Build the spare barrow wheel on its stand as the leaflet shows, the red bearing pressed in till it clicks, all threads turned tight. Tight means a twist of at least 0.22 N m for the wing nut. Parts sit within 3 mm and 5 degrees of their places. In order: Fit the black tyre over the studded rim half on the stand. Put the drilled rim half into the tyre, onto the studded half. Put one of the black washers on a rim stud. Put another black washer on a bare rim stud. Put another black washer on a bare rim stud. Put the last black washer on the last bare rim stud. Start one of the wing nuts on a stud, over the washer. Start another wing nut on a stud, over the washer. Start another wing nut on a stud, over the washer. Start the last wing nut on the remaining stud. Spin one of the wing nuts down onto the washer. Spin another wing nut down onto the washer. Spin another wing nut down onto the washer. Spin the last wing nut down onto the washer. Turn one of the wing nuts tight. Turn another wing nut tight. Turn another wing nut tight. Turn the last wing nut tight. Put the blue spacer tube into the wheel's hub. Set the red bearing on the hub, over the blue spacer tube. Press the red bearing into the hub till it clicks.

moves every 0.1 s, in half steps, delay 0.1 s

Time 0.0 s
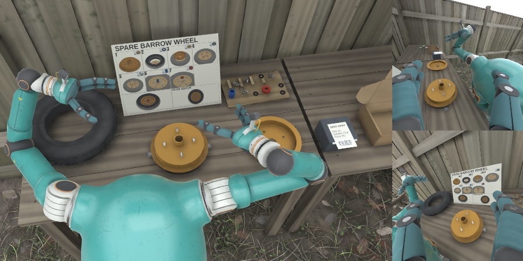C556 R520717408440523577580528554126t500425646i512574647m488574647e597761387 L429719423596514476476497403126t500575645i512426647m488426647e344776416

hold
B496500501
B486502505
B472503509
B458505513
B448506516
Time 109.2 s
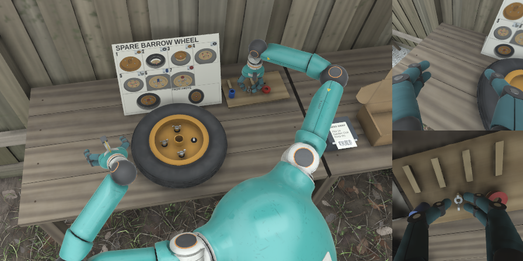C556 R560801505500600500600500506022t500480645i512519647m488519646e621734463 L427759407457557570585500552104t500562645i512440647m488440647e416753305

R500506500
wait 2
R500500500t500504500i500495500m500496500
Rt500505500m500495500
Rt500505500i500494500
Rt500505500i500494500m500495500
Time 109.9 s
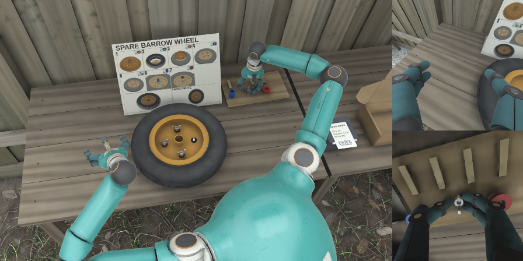C556 R560802505500600500600500506015t500483645i512515647m488515647e621735463 L427759407457557570585500552104t500562645i512440647m488440647e416753305

Rt500505500i500494500m500495500
Rt500505500i500494500m500495500
Rt500502499i500498499m500499499
Rt500507496i500495497m500495497
Rt500512494i500491495m500492496
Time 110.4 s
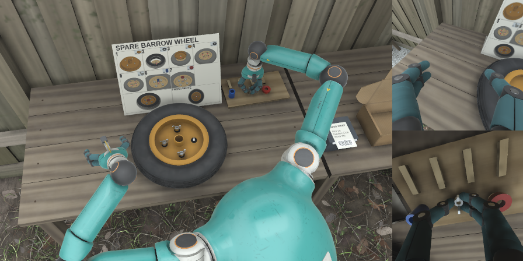C556 R560802505500600500600500506009t500486646i512511647m488512647e621735463 L427759407457557570585500552104t500562645i512440647m488440647e416753305

Rt500513494i500490495m500490496
R500496500i500491496
R500478500
R497458497500498500500i500492497
R487442484500486500500
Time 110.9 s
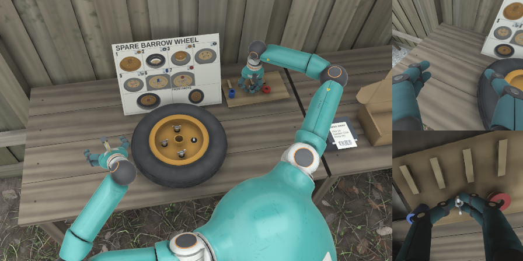C556 R559799505500600500600500506006t500488645i512510646m488512646e621734463 L427759407457557570585500552104t500562645i512440647m488440647e416753305

R472436466500470500500
R446442438500448500500
R425454414500428500500
R415460404500418500500e460474509
R417462402500416500500e449470509
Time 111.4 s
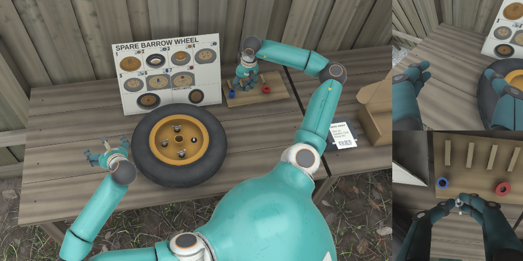C556 R546784489500600500587500549006t500488645i512510646m488512646e615729464 L427759407457557570585500552104t500562645i512440647m488440647e416753305

R417466402500414500500e442472510
R415472401499414499500e432476511
R414484400497414500500e422476510
R412494398499414501500e414480507
R412500398500414500500e405484504
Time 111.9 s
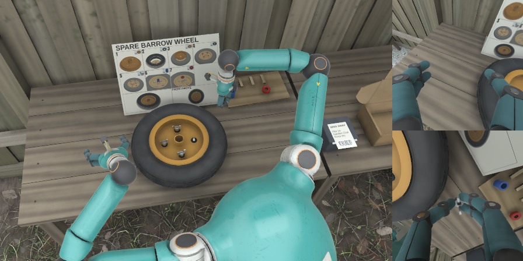C556 R524777462500600500524500597006t500488645i512510646m488512646e596722466 L427759407457557570585500552104t500562645i512440647m488440647e416753306

R414502400500414500500e400486499
R419502408499420501500e402490493
R429504418499430501500e409496489
R450510442499450501500
R472514466499470501500
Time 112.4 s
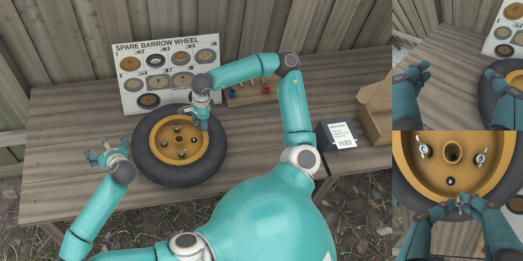C556 R503778437501600500453500588006t500488645i512510646m488512646e571720464 L427759407457557570585500552104t500562645i512440647m488440647e416753306

R487512487
R497510497500496500500
hold
R500502500
hold
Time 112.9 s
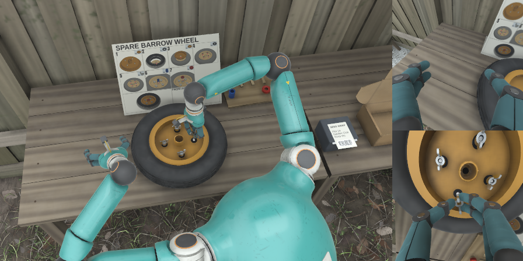C556 R500781434500600500445500583006t500488645i512510646m488512646e569721464 L427759407457557570585500552104t500562645i512440647m488440647e416753305

hold
R500514500
R500526500
R500528500
R500520500
R500516500
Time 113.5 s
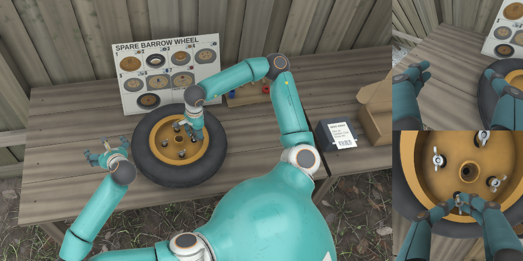C556 R500786434500600500445500583006t500488645i512510646m488512646e568724465 L427759407457557570585500552104t500562645i512440647m488440647e416753305

R500516500
R500516500
R501518501500508500500
R499510501500548500500e503490497
R497506503500590500500e501482493
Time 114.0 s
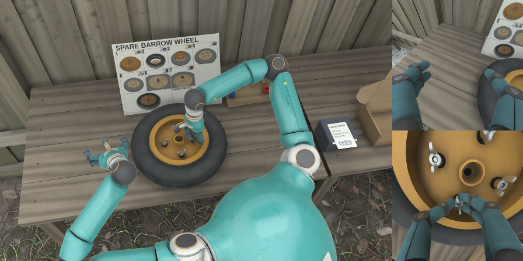C556 R500789434500600500450500587005t500488645i512508646m488511646e568724465 L427759406457557570585500552104t500562645i512440647m488440647e416753305

R499506504500610500500i500494498m500490496
R499504504500614500500e499482490
R499504504500616500500
R499504504499616501500e501480490
R500504506499616501500
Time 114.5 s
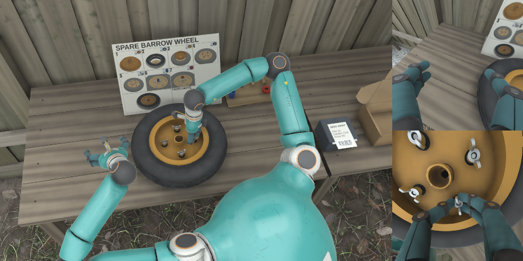C556 R500789434500600500547500588005t500487645i512508645m488511646e568719463 L427759406457557570585500552104t500562645i512440647m488440647e416753305

R500504506499616499500e503478489
R501504507499616499500
R501504507500616500500
R501504507500616500500e503476486
R503504506500614500500
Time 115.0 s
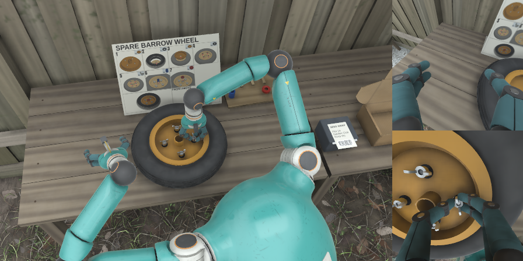C556 R500789435500600500600500501005t500487645i512508646m488511646e568713460 L427759406457557570585500552104t500562645i512440647m488440647e416753305

R503504506500614500500i500496498e504486493
R503504506500616500500
R504504504500616500500e503502503
R506504503500608500500
R504504504500568500500
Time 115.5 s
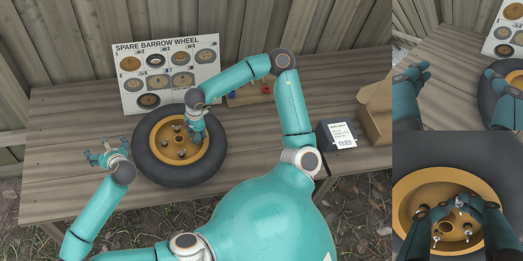C556 R501789435500600500551500414005t500488645i512508645m488512646e569711458 L427759406457557570585500552104t500562645i512440647m488440647e416753305

R503504503500526500500
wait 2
R501502501t500508497i500496499m500491497
R500502500t500503499i500499500m500497499
Rt500499500i500501500m500501500
Rt500498500i500502500m500502500
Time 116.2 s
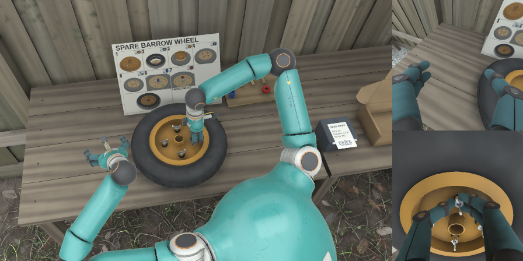C556 R501789435500600500532500405007t500487645i512509646m488513646e569710458 L427759407457557570585500552104t500562645i512440647m488440647e416753305

R500500500t500497500i500504500m500503500
R500496500t500497500m500503500
R501480501
R503466503i500502500e510504504
R501458501t500499500i500503500e508510508
R501462501t500499500i500504500
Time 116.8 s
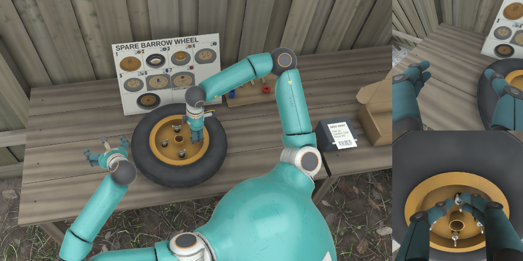C556 R501785436500600500532500405014t500484645i512513646m488516646e571711459 L427759407457557570585500552104t500562645i512440647m488440647e416753305

R500476500t500498501i500503501
Ri500503501m500501501
hold
hold
Rt500491500i500491500m500491500
Rt500470500i500474488m500474488
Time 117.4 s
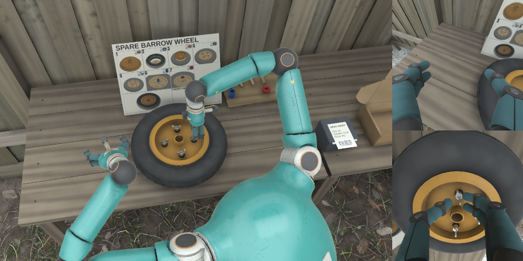C556 R501780436500600500532500405019t500481646i512517647m488517647e572710459 L427759407457557570585500552104t500562645i512440647m488440647e416753305

Rt500461501i500473487m500473487
Rt500474501i500474485m500474485
Rt500484501i500482485m500482485
Rt500489500i500488486m500488486
Rt500489500i500493489m500493489
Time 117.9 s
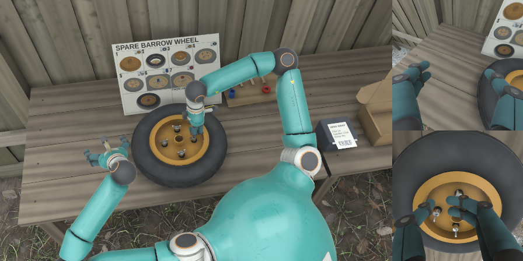C556 R501780436500600500532500405022t500445648i512484629m488484629e571710459 L427759407457557570585500552104t500562645i512440647m488440647e416753305

Rt500489499i500496490m500496490
Rt500489499i500497490m500497490
Rt500490498i500498490m500498490
Rt500489497i500499490m500499490
Rt500491497i500500490m500499490
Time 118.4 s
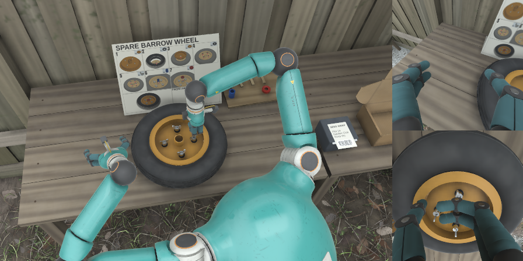C556 R501780436500600500532500405032t500428646i512478613m488478613e571710459 L427759407457557570585500552104t500562645i512440647m488440647e416753305

R501500499i500500490m500500490
R506500497500494500500i500501491m500501491
R510500493500488500500i500501492m500501492
R513502490500486500500
R511502489500486500500
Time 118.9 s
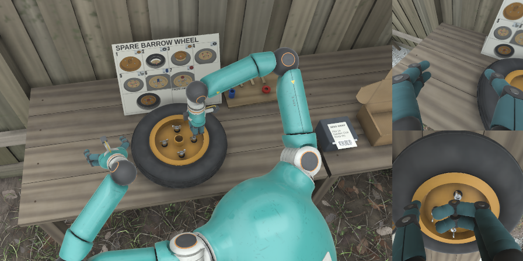C556 R502780435500600500537500407041t500420644i512478599m488478599e573710459 L427759407457557570585500552104t500562645i512440647m488440647e416753305

R511502489500486500500
R513502490499486499500
R514500489499486499500
R514500489500486500500
R511500489500486500500
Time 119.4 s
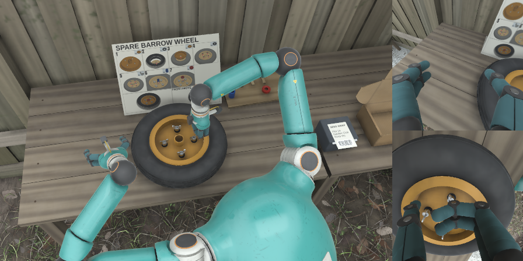C556 R506781432500600500549500413041t500420644i512479597m488478598e575711460 L427759407457557570585500552104t500562645i512440647m488440647e416753305

R511502489500486500500
R513502490500486500500
R513502490500486500500
R511502489500486500500
R511502489500486500500
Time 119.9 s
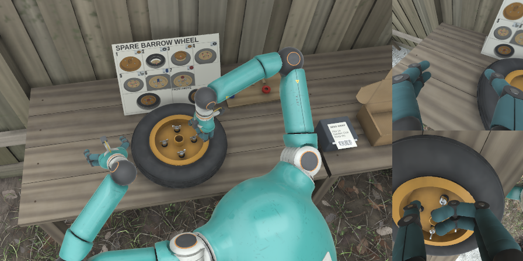C556 R509781429500600500561500420041t500420644i512479597m488478598e577711460 L427759407457557570585500552104t500562645i512440647m488440647e416753305

R514504489500484500500
R514510489500484500500
R510526490500488500500
R504536496
R501526499
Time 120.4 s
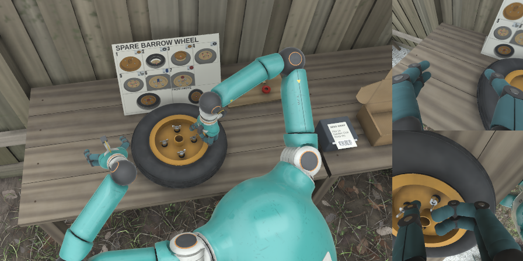C556 R512785426500600500570500429041t500420644i512479597m488478598e577713462 L427759407457557570585500552104t500562645i512440647m488440647e416753305

R500510500
hold
hold
R523502497e520492497
R544504490
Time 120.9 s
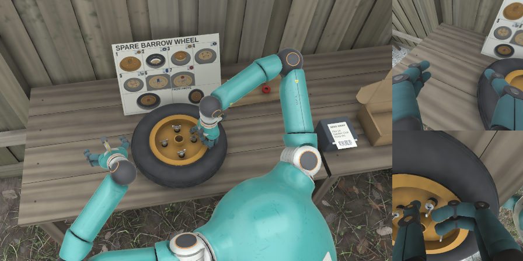C556 R513788426500600500570500429041t500420644i512479597m488478598e578713462 L427759407457557570585500552104t500562645i512440647m488440647e416753305

R541500473
R523500458t500501500e494502500
R497500452t500503500e465506499
R475502458t500504500
R458500477
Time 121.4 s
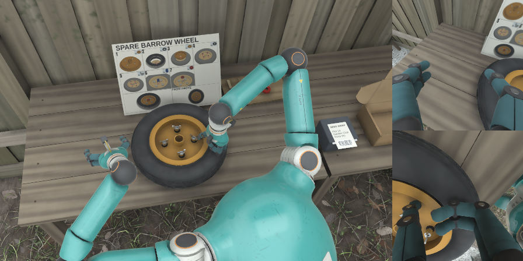C556 R519788417500600500570500428040t500421643i512479597m488478598e576713461 L427759407457557570585500552104t500562645i512440647m488440647e416753305

R452500497t500501500
R459500524
R475502542
R499502549
R521500544
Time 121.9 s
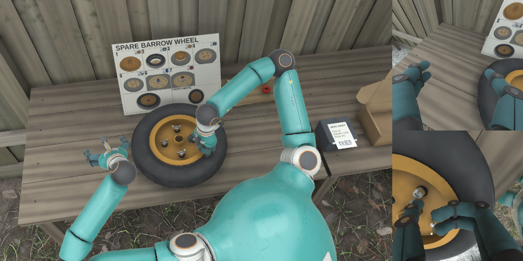C556 R510788421500600500570500429035t500426645i512479597m488478598e572715462 L427759406457557570585500552104t500562645i512440647m488440647e416753305

R540502528
R550502507
R547500482
R533500462e508484492
R506500452
